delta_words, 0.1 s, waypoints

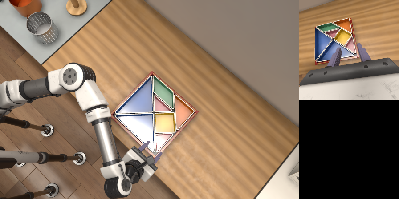R 8 965 37, 47 72 51, 74 0 -68, 50. Base. Camera 1149, 0 97 23, 100 0 0

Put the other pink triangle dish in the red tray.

done
